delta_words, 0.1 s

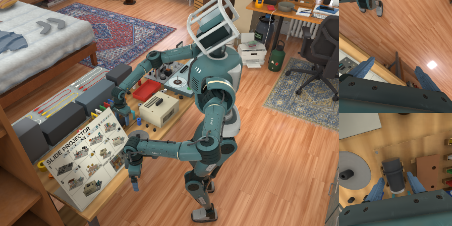R -290 1158 1231, -1 100 0, -85 0 53, 62. L -150 1050 750, 0 100 0, -4 0 -100, 110. Base. Camera 1201, -1 67 75, 100 1 0

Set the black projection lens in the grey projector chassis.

R down 3 away 1 tipaway 0 B500500500
